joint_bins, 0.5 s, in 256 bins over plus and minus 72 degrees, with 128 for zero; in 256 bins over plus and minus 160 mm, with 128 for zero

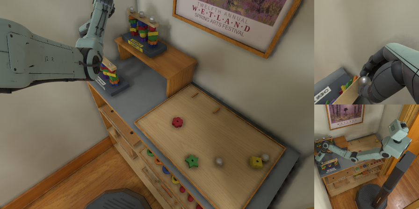R joints -21 42 63 33 -87 -60, 673 349 178, 1 0 -100, 10 99 0, 20, tips 19 35 149, 31 74 151, 8 74 150, -14 50 72. Torso joints 833. Base. Camera 55 -283 678, 59 25 -76, 39 -92 0

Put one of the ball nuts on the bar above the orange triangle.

127 124 135 124 131 139 8 128 134 127 128 126 127 128 126 127 128 128 127 128 128 128 128
